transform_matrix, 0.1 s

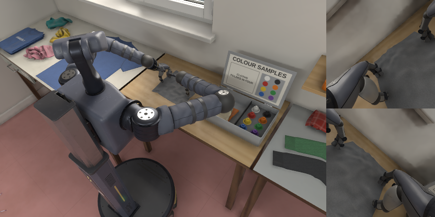R 566 -90 25, 0 1 -100, 100 3 0, 46, tips 15 17 125, 24 78 125, 6 77 125, -10 40 66, -22 39 59. L 581 117 24, 0 -3 -100, -99 11 0, 45, tips 15 -17 124, 24 -77 125, 6 -77 125, -10 -40 66, -21 -39 59. Base. Camera -259 -649 1006, 47 47 -75, 61 -79 -11
right matrix: -0.026 1.000 0.004 0.566 1.000 0.026 0.015 -0.090 0.015 0.004 -1.000 0.025; gripper: 0.046; thumb: 0.015 0.017 0.125; index: 0.024 0.078 0.125; middle: 0.006 0.077 0.125; ring: -0.010 0.040 0.066; little: -0.022 0.039 0.059
left matrix: -0.107 -0.994 0.001 0.581 -0.994 0.107 -0.026 0.117 0.026 -0.004 -1.000 0.024; gripper: 0.045; thumb: 0.015 -0.017 0.124; index: 0.024 -0.077 0.125; middle: 0.006 -0.077 0.125; ring: -0.010 -0.040 0.066; little: -0.021 -0.039 0.059
base: 0.000 0.000 0.000

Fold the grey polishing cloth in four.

right matrix: -0.025 1.000 0.005 0.566 1.000 0.025 0.016 -0.090 0.015 0.005 -1.000 0.018; thumb: 0.015 0.016 0.125; little: -0.021 0.039 0.059
left matrix: -0.106 -0.994 0.002 0.582 -0.994 0.106 -0.026 0.117 0.026 -0.005 -1.000 0.018; gripper: 0.046; thumb: 0.015 -0.016 0.124; middle: 0.006 -0.078 0.125; ring: -0.010 -0.040 0.065
